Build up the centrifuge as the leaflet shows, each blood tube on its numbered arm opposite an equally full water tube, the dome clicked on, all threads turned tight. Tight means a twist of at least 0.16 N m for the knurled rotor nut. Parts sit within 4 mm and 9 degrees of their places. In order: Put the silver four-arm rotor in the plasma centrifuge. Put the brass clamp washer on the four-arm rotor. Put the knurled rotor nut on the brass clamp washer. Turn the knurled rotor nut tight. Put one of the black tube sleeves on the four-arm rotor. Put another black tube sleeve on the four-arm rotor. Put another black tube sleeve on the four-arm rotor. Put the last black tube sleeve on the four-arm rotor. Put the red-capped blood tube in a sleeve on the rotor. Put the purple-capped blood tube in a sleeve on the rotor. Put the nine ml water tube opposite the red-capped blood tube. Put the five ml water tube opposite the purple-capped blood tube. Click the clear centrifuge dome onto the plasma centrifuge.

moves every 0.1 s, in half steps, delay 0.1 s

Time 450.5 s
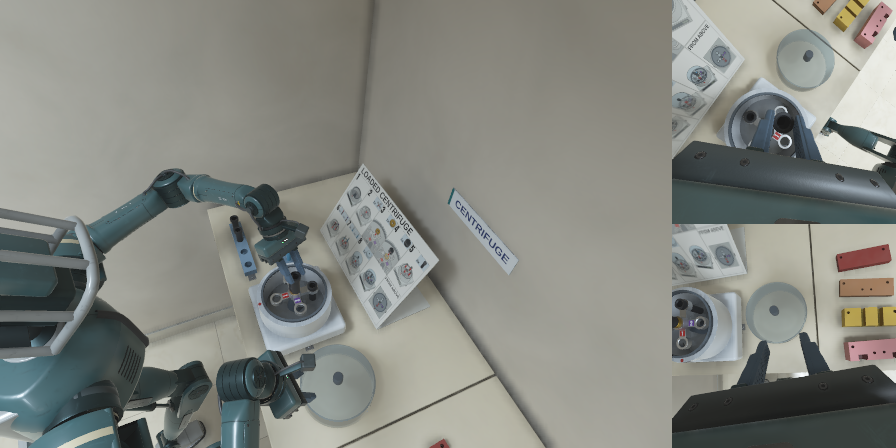C548 R489702321543587526552500414043e469674234 L482702382532588467429500430027e401675434

L508556491
L502546497
L500528500
L500512500
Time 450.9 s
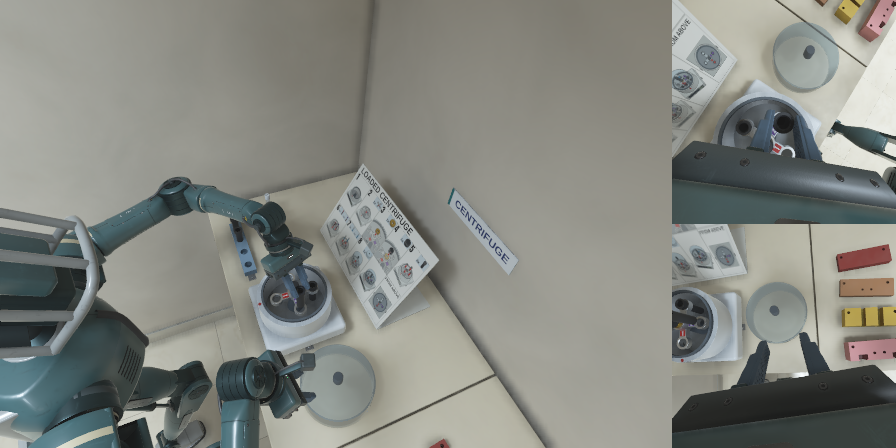C548 R489702321543587526552500414043e469674234 L483711381533588466428500431027e401680434

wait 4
L500500500
hold
hold
L498504499
L498508499
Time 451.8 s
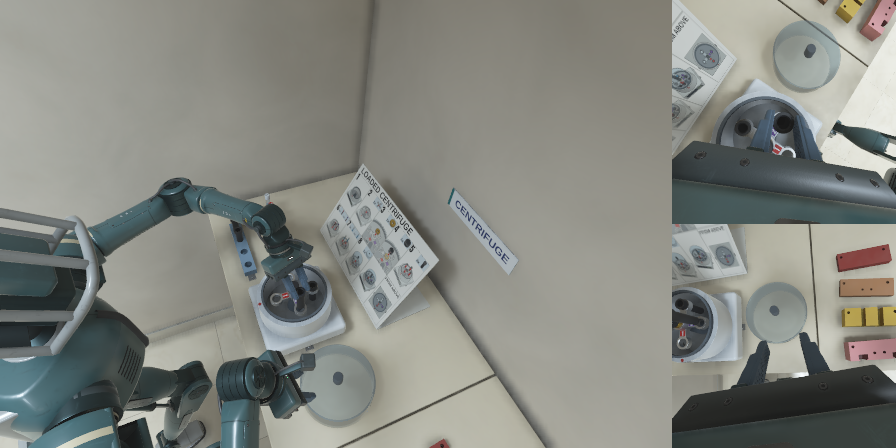C548 R489702321543587526552500414043e469674234 L483712381533588466428500431027e401681434

L498510499
L498510499
L500512500
L500512500
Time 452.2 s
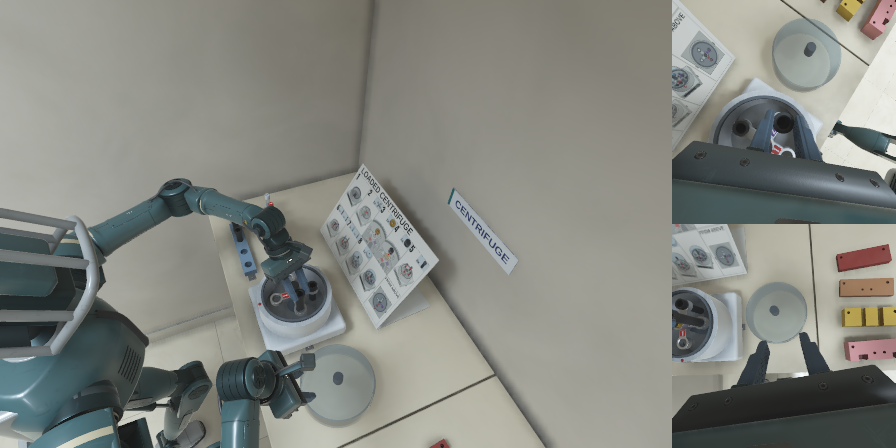C548 R489702321543587526552500414043e469674234 L483714380533588466428500431027e400682435

L500512500
L500510500
L500506500
hold
